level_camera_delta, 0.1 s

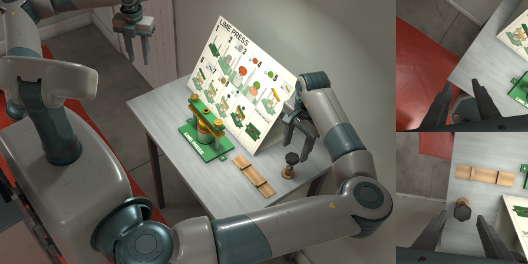R 285 952 750, 0 100 0, -56 0 83, 63. L -213 890 1106, 0 100 0, 97 0 -22, 43. Base. Camera 1078, -1 76 65, 100 1 0

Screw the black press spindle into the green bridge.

R499510500500501500500 L500500500500500500500 B500500500
